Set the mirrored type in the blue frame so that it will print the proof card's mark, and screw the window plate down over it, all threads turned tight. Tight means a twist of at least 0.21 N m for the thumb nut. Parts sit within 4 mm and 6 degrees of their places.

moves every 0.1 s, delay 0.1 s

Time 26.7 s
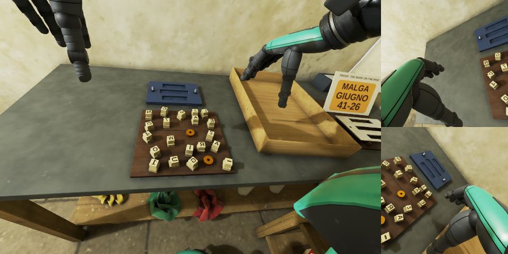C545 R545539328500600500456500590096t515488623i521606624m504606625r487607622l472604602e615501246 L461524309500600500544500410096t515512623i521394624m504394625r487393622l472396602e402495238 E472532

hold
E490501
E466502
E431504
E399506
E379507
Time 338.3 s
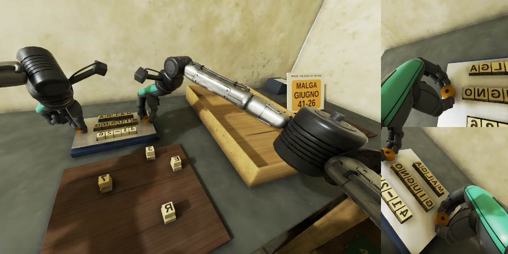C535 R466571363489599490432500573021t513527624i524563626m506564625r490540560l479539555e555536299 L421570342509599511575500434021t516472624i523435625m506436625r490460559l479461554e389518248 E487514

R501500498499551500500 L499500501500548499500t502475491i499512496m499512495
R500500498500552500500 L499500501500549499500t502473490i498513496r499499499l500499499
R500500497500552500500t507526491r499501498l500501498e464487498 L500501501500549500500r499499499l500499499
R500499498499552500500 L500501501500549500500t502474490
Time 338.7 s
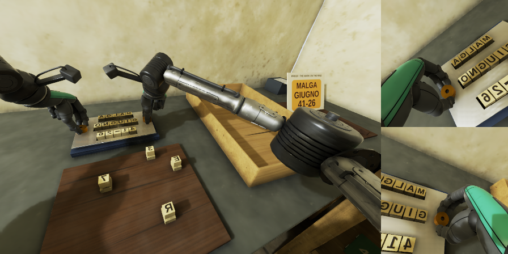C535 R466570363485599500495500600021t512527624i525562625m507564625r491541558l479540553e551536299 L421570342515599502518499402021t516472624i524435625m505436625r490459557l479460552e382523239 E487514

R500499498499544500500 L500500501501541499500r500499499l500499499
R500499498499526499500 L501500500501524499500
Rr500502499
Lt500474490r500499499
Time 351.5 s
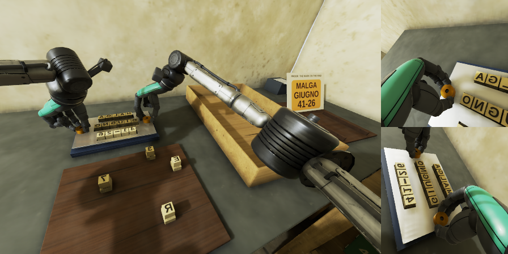C535 R466571363494599486407500536022t515527624i524564625m506564625r490540564l479539557e543537299 L422570342504599514595500468021t515471624i524435626m506434625r490460564l479460557e397515255 E487514

R501500499499532500500i498485495m499487495r500500497l501501498e534500503 L499499500500531500500l501499498
R501500498499544500500i497486495l501501498 L498499500500542499500r500500497l501499498e473505472
R501500498499548500500r500500497l501501498e523493500 L498500500500546499500t503473490r500500497l500500498
R501500497499550501500r500500497l500500498 L499500501500547499500
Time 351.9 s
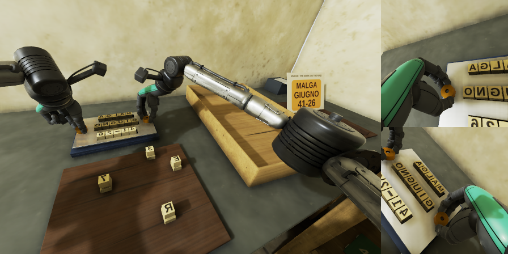C535 R466571363489599490431500573021t514527624i524563625m505564625r490540561l479540555e553537299 L421570342510599510573500432021t515471624i524435626m506435625r490460561l479460555e390517248 E487514

R501500498499552501500 L499500501500549500500r500499497l500500498e482511477
R500500498499553500500r500501497l500500498 L499500501500550499500
R500500498499553500500 L499501501500550499500
R500500498499553500500 L500501501500549499500r500499498l500499499
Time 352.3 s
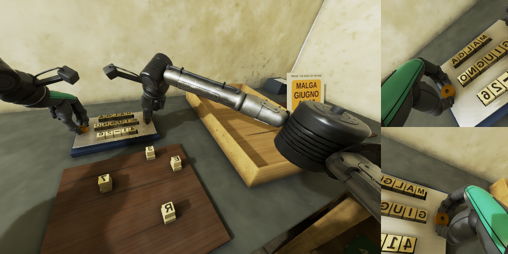C535 R466570363484599500496499600021t513527624i523563625m506564625r490541558l479540553e553533299 L421570342515599502514499401021t515471624i524435626m506435625r490459558l479460552e383521239 E487514

R500499498499548500500t507526491r500501499l500501499 L500500500501545500500
R500499499499531500500 L501500500501529500500
R500499499 Lr499498499l500499499
Rt506527491r499501499l500501499
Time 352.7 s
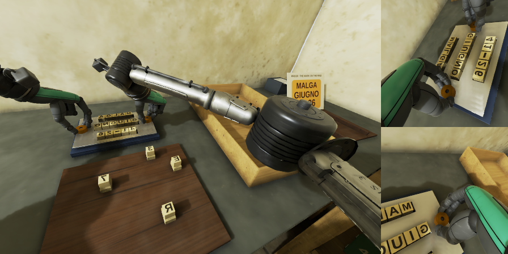C535 R466570363486599508548499588021t514527624i523563625m505563625r490542557l478541551e538532298 L421570342514599495464501407021t516471624i524435626m506435625r490458556l478459552e383527241 E487514

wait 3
R500498499t503520494i499490497m500491496r500501500 Lt501480494i499511497m499508497
Rt501506499i500497499m500497499r500501500 L500499499t500494499i500503499m500503499
R500497499500498500500t500499500i500501500m500501500r500499500 L500498499499498500500t500501500i500499500m500499500
R500497499500494500500t500499500i499501500r500499500e506496501 L500498499500494500500t500501500i499498500m501498500e500493498
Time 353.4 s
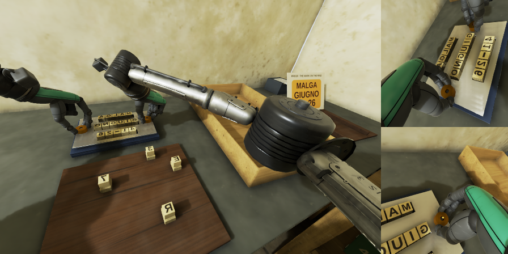C535 R466570363486599508548500588022t514527624i524564625m505563625r490543556l478542551e537532297 L421570342514599495464500407022t515472624i524435626m506435625r490457556l478458551e383527241 E487514

R500498500500478500500t500498500i499502500m500502500 L500499499500479501500t500502500i499498500m500498500
R500499500500460500500t500498500i500502500m500502500 L500499499500463501500t500502500i499498500m500498500
R501501500500450500500t500495500i500506500m500505500r500500502l500499501 L501500499500453500500t500506500i500494500m500494500r500501502l500501501
R501501500500447500500t501496500i500506500m501506500l501497503e537508503 L501499499501451500500t500505500i500495499m500494500r500502504l501502503
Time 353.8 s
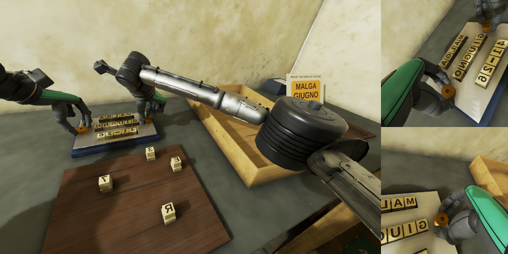C535 R466571363485599503521500598027t514524624i523567625m505567625r490542556l478542551e545532299 L421570343514599498490499400027t515474625i523432626m506432625r490457556l478458551e382524239 E487514

R500501501500447500500t501498500i500504500r500499506l500499504 L501498499501450500500t500503500m500496500r501504505l501502506e511483512
R500500502501448500500r500499504l500499503 L501498499500451501500i500500499m500499500r500502506l501501504
R500500502501450501500l501499506 L501498500500452501500m500501500
R500500502500453501500r500500502l501499504 L502500499500455501500l500500502
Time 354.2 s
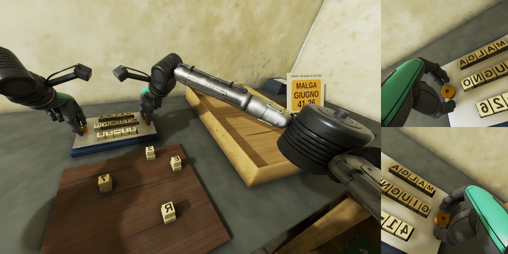C535 R466570363488599492450501587036t515521624i523572625m506572625r490541561l478540554e555535300 L421570342513599508555500416036t515479625i523427625m506427625r490460561l479460556e386517242 E487514

R499501502500455501500r500500502l501500504 L502501499500457500500r500500502e528491529
R499501501501462500500r500500502l500500502 L502500499500464500500r500500502
R500501500501477500500r500500502 L501499499500479501500r500500502l500500502
Rm500500501r500500502 L501500499499493500500r500500502
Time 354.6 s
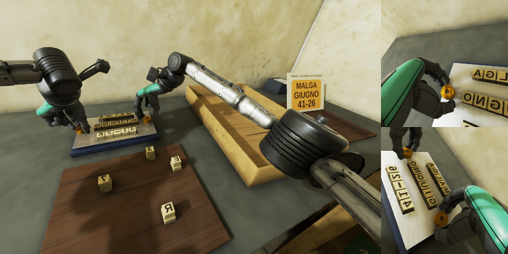C535 R466571363493599486409500542036t515521624i523572626m506572625r490541563l479539559e545538299 L421570342506599515592500460036t515479625i523428625m506428625r490460564l478460558e395514253 E487514

Rr500500502
Ll501501501
R500501500t500501500i500498500m500499500 Lt500498500i500501500m500502500
Rt500505500i500495500m500495500 Lt500494500i500504500m500505500
Ri500495500 Lm500505500
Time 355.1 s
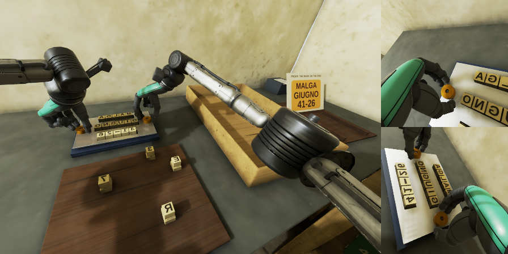C535 R466571363494599486406499535035t515521624i523572625m506571625r490541566l478539560e543537299 L422570342505599514594500466035t515478625i523428625m506428625r490460566l479461560e397514255 E487514

Rt500504500i500495500m500495500 Lt500495500i500504500m500505500
Rt500499500i500495500m500495500 Lt500495500i500504500m500505500
Ri500495500 Lt500498500i500504500m500501500
Ri500499500m500496500 Lt500496499i500501500m500502499
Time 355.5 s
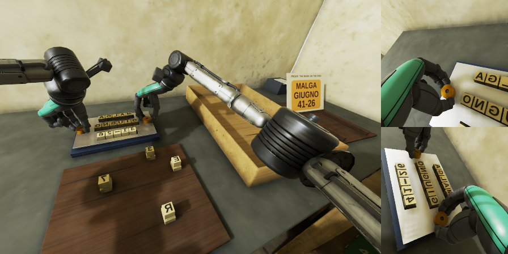C535 R466571363494599486406499535026t515524624i523565626m506566625r490541566l478539560e543537299 L422570342505599514594500466025t515473625i524432625m506433626r490460566l479461560e397514255 E487514

Rt501509499i500496499m500497499 Lt501485496i499505499m500507497r500499498l500500498
Rt502520495i499491497m500493497r500500497l501500498 Lt502475491i499510497m500512495r500500497
Rt503529491i498486495m499488495 Lt503472489i498513496m499514494l501500497
R501500500500501500500i498486495m499488495r500500497l501501497 L500500500500501500500t503472489i498514495m499515494r500500497l501499497
R501500500500515500500t502527491i498485495m499487495r500500497l501500497 L499500500500513500500i498514496r500500497
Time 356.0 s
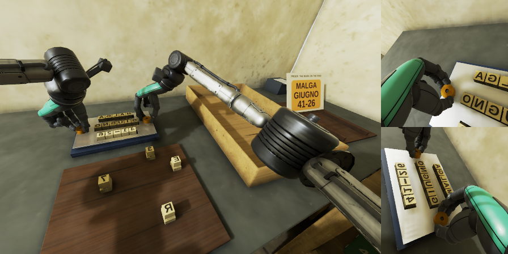C535 R466571363494599486406500535022t516527624i524564625m506564624r490541563l479539558e543537299 L422570342505599514594500466021t515470624i524434625m506434625r490460564l479461557e397514255 E487514

R501500499500532500500 L498500501500530500500t503473490r500500497l501500498
R502500498500544500500m500488495r500500497l500500498e536497502 L498500501500541500500r500500497l500500498
R501500497499548501500i497485495r500500497l500500498 L498500501500546500500
R501500497499550501500 L498501501500547499500i498512496m500513495r500499497l500500498e478510474
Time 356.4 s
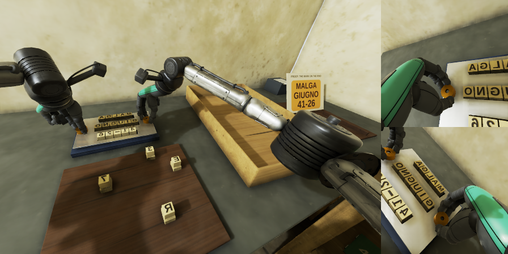C535 R466571363489599490431500573021t513528624i525563625m505564625r490540560l479539555e553538300 L421570342510599510572500431021t516471624i524435625m506435625r490460560l479460554e390516248 E487514

R501500497499551501500t505526491m500486494r500501497l500501498 L499501501500549499500
R500500498499552500500 L499501501500550499500r500499498l500499498
R500500498499552500500 L499501502500550499500
R500500498499552500500t506525491i497484494r500501499l500501499 L500502502500549499500e499514503
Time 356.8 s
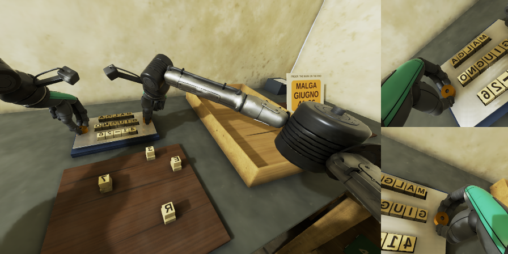C535 R466571363484599500495499600021t513528624i524564626m506565625r490541557l479540553e553534300 L421570342514599501513499401021t516471624i523434625m506435625r490459558l479460552e383521239 E487514

R500500498499547500500 L501501501501544499500t501472489r500499499l500499499
R500499498499530499500 L501501501501528499500
R500499499499513499500t505526491r499501499l500501499
R500499499 Lr499499499
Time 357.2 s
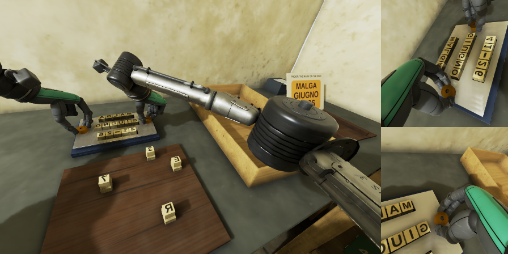C535 R466571363486599508546499589021t514528624i525564625m506564625r490542557l478541552e538532298 L421570343514599495465500406021t516471624i523434625m506435625r490458557l478459551e383526241 E487514

hold
Rt505525491i497485495m500487495 Lt500473490m500512495
Rt502512497i498493498m500494498 Lt500487496i499506498m500506498
R500498499t500499500i500501500m499500500 L501500500t500501500i500499500m500500501r501500500
R500498499500498500500m500501500 Lm500499500
R500497499500497500500t500498500i500501500m500502500 L501499499500498500500t500501500i500498500m500498500
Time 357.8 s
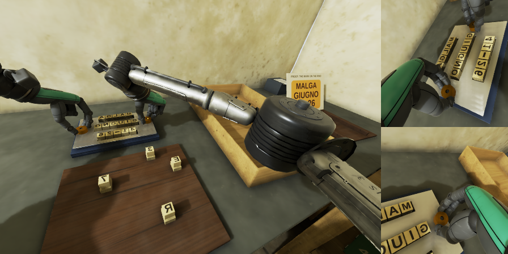C535 R466571363487599507547500588022t514527624i524565626m505564625r490543556l478542551e537532298 L421570343514599495464500407022t516472624i523434625m506435625r490458556l478458551e383526241 E487514

R500498500500485500500t500498500i500501500m500502500 L500499499500485500500t500501500i500498500m500497500
R500499501500467500500t500497500i500503500m500503500 L500499499500468500500t500502500i500497500m500496500
R501500501500453500500t500495500i500507500m501506500r500499502l500500502 L501499498500456501500t500506500i500495501m500495500r499501502l500501501
R501500501500448500500t501497500i499505500m501506500r500498506l501498505e539508503 L502498498500452501500t499505500r499502506l501502505
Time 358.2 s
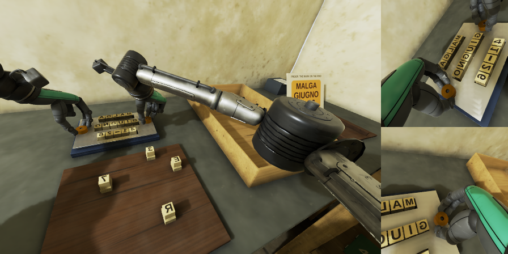C535 R466570363486599504527500596028t514524624i525567626m505568625r490543556l478542551e543532299 L421570343515599497484500401028t516475625i523431625m506432625r491458556l478458551e382524239 E487514

R500500501500447500500m501503500r500499505l500498503 L501498499500451500500t499503500i500498500m501498500r500501505l500501504
R500500501500448501500r500499503l501498505 L501499500501451500500l500501503
R500500502501449501500r500500502l501499504 L501500499500452501500r500500502l500500502e519486523
R500500503501451501500r500500502 L502499499500454501500r500500502
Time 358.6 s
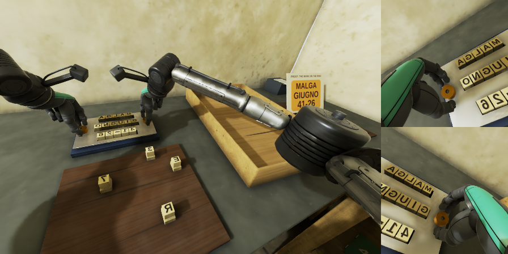C535 R466571362487599493456501590036t515521624i524572626m506573625r490541561l478540555e555536300 L421570342514599507549500413036t515479625i523428625m506428625r490459561l478460555e385519242 E487514

R499501503501454500500r500500502 L502499499500456501500
R498501502500458500500r500500502l500500501 L502500499500459501500r500500502l500500502
R499501500500472500500r500500502l500500501 L501500499499473501500r500500502
Rr500500502
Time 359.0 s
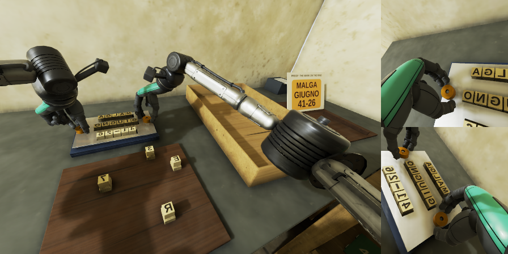C535 R466571363494599487411500545035t515521624i524572626m506572625r490541564l479539559e546538299 L422569342507599514590500456036t515479625i523428625m507428625r490459563l478460557e394515252 E487514

R501500499501498500500 Lr500500502l501500501
Ll501500501
hold
hold
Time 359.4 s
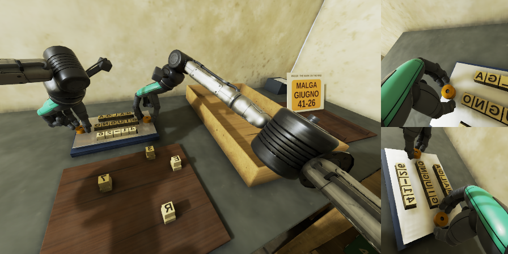C535 R466571363494599486406500535035t515521624i524572626m506572625r490541565l478539560e543538299 L422569342505599514594501465036t515479625i523428625m507428625r490459566l479460559e396515254 E487514

Rt500505500i500493499m500496500 Lt500494500i500504500m500505500
hold
Rm500496500 Lt500494500i500504500m500505500l500501501
Rt500499500i500495500m500496500 Lt500495500i500504500m500505500
Rm500496500 Lt500495500i500504500m500501500
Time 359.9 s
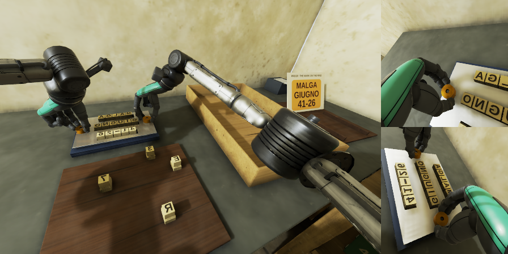C535 R466571363494599486407500536027t515525624i524566625m506568625r490541565l478539560e543538299 L422570342505599514594501465026t515473625i523432625m507433626r490459566l479461559e396515254 E487514

Ri500501500m500496500 Lt500499499i501500500m500501499
Rm500496500 Lt501489497i500504499m499506498r500500499l500499499
Rt500506499i499496499m500499499 Lt502479493i499509497m499511496r500500497l501500497
Rt501517496i499490498m499494498r500500498l500500498
Rt502526492i498486496m499489495r500500497l501500497 Li498509498m500510496r500500497l501500497
R501500500500510500500t502523493 L499500500500509500500r500500497l501500497e493498492
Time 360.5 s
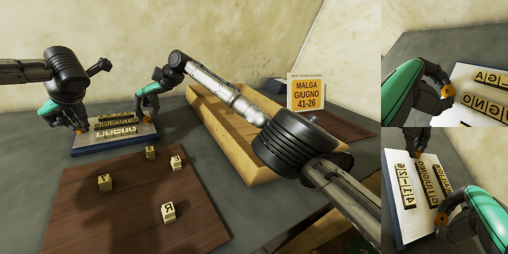C535 R466571363494599486407500536024t515526624i524564625m506565625r490541565l478539559e543537299 L422570342505599514594500465021t515471624i524434625m506434625r490459564l479461558e396515254 E487514

R501500500500527500500t502523493i498487496m500489496r500500497l501501497 L499500501500525499500
R501500499500540500500t502524492i498486496r500500497e536498502 L499500501500538499500t502478493i499510497m500511496r500500497l500500498
R501500498499546501500t503526491i498485495m500488495l500500498 L498500501500544499500t502476492m500512496r499500497l500500498e474509472
R501500498499549501500r500501497l500500498e513494500 L499501501500546500500t502475491i499511496m500512495l500500498
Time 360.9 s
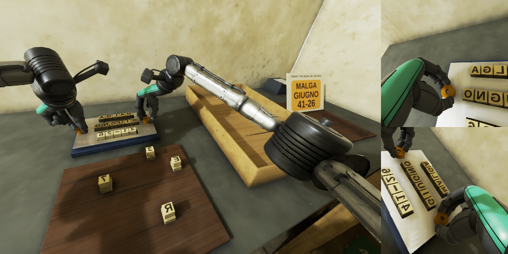C535 R466571363491599489422500563021t514527624i524563625m506564625r490541561l479540555e552538300 L421570342509599511580500440021t516471624i523434625m506435625r491460561l480461555e391516249 E487514

R500500498499551501500i497485495l500500498 L499501501500548500500t502472489i498512496m500513494r500499497l500499498
R500500498499552501500r500501497l500501498 L499501501500549499500r500499498
R500500498499553500500 L499501501500549499500
R500499498499553500500e461489498 L500501501500549499500r500499499l500499499e497513499
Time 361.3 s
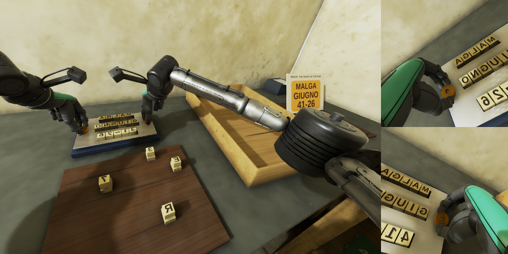C535 R466571363485599498480499598021t513528624i525563625m506564625r490541558l478540553e553536300 L421570343514599503526499403021t515471624i524435625m506435625r490459557l479460552e383521240 E487514

R500499498499551500500t506526491r500501499l500501498 L500501501500547500500
R500499499499535500500 L501501501501533499500
R500499499499516499500 L501501500501515499500r499499499l500499499
Rt506524492i497486495r500501499 L501501500500504500500
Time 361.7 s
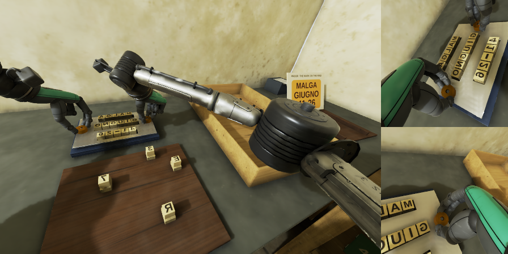C535 R466570363486599507544500590021t514527624i525563625m506564625r490542557l478541551e539533298 L421570342514599495467500406021t515471624i524435625m507435625r490458557l478459551e383526241 E487514

R500499499500501500500t505518495i497489496m500491497
Rt505521494i497487496m499490497
Rt505524492i497486495m499489496
Rt503515496i499491497m500493497 L501500500t501483495i499507498m500508497
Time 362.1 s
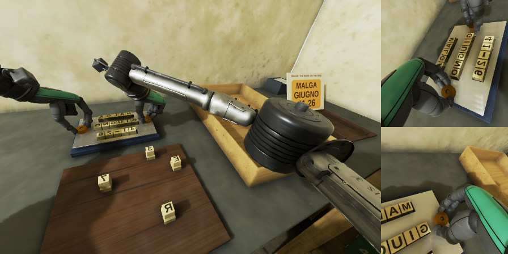C535 R466570363486599508547500588022t515527624i524563626m506564625r490543556l478542551e537532298 L421570342514599495464501407021t515471624i524435625m507435625r490458556l478458551e383526241 E487514

R500498500t500502499i500498499m501499499 Lt500497500i500501500m500501500
R500498500500499500500t500499500i500501500m501501500 L501499500499499500500t500501500i500499500m500499500
R499497500500498500500t500498500i500501500m500501500 L501499499499497500500t500501500i500498500m500498500
R500497500500489500500t500498500i500502500m500502500 L501499499500490500500t500501500i500498500m500498500
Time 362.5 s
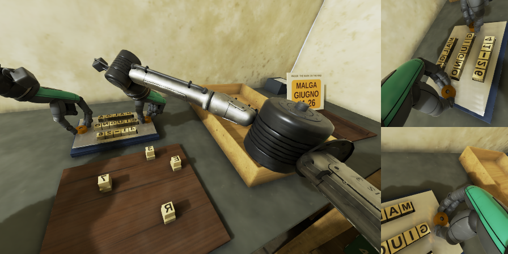C535 R466570363487599507547500588024t515526624i525565626m506565625r490543556l478542551e537532298 L421569343514599495464500407024t515473625i524434625m506434625r490458556l478458551e383526241 E487514

R500499500500469500500t500498500i500502500m500502500e531501505 L500500499500474501500t500501500i500497500m500497500
R501501500500452500500t500495500i500507500m500506500r500498502l500499502 L500500498500460501500t500505499i500495500m500495500r500501502l500501502
R502501500500444500500t500497500i499506500m500506500r500499504l500499503 L501499498500453501500i500495500m500496500r500501504l500501503
R501501500500443500500m500504500r500497505l501498506 L501499498500451500500t500504500i500497500r501503505l501502506
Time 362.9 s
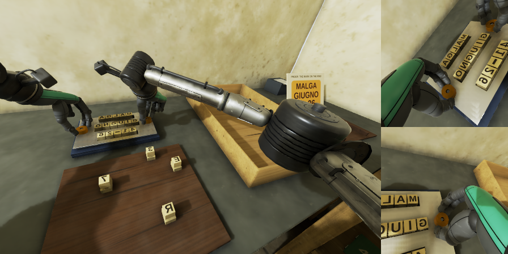C535 R466570363485599502511500599030t515523624i524568626m506569625r490543556l478541551e547533299 L421570343514599499495500400029t515475624i524430625m507431625r490458556l478458551e382523239 E487514

R500500502500446500500m500501500r500499506l500500504 L501499500501453500500t500501500i500500501r500501506l500501504
R500500502501448501500l500500502 L501499500501455500500l500500502
R500501502501451501500r500500504l500500502 L501500499500457501500i500501500r500499503l500500502
R500501502501453501500t500501500 L502500499500459501500r500500502e523491527
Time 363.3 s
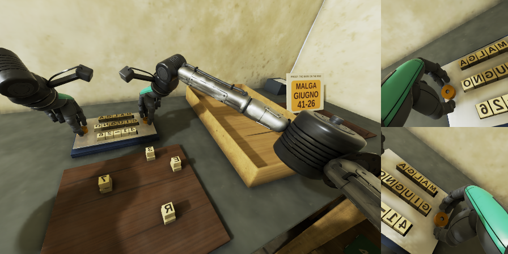C535 R466571363489599491440501580036t515521624i524572626m506573625r490540563l478540556e554538299 L421570342513599509556500417035t515479624i524428626m507428625r490460563l478460556e385519243 E487514

R499502501500459500500r500500502 L502500499500464501500r500500502
R499501500501474500500l500500502 L501500499500478500500r500500502l501500502
L500500499499491500500
Rl501500501
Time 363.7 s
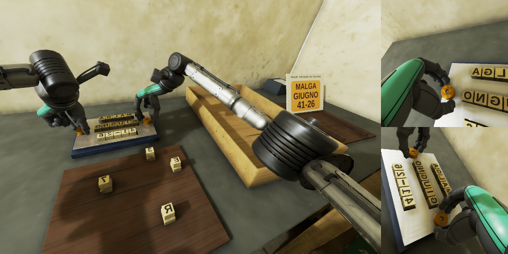C535 R466572363494599486407500537035t515522624i524572626m506572625r490540565l478540558e543538299 L421571342507599514588501452035t515478624i524429625m507428625r490460565l478460558e393517251 E487514

R500500500500500500500l501499501 Ll500501501
hold
hold
Ri500498500
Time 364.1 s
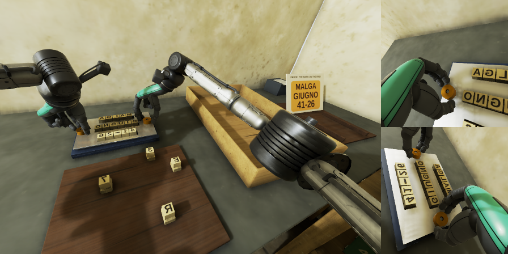C535 R466572363494599486407499535035t515522624i524572626m506572625r490540566l479539560e542538299 L421570343507599513588500453035t515478624i524429625m507428625r490460566l478461560e393517252 E487514

Rt500504501i500494500m500496501 Lt500496500i500504500m500505500
Rt500504500
Rt500504500i500494500m500495500 Li500504500m500505500
Rt500501500i500494500m500494500 Lt500497500i500504500m500505500
Ri500494500m500494500 Lt500497500i500504500m499500500
